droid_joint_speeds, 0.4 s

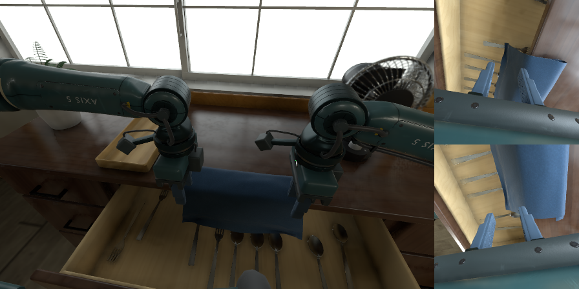R joints 87 37 -79 119 -88 100 -7, 366 -107 206, 0 0 -100, 100 0 0, 40. L joints 108 41 -102 123 -79 83 -10, 360 127 205, 0 0 -100, 100 1 0, 40. Torso joints 244. Base. Camera 114 13 540, 77 13 -63, 16 -99 0

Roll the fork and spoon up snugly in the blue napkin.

[0.07, -0.59, -0.05, -0.74, -0.08, 0.01, -0.15, 0.44, -0.01, 0.29, 0.02, -0.47, 0.00, 0.19, -0.73, 0.62, 0.000, 0.000, 0.000, 0.000]
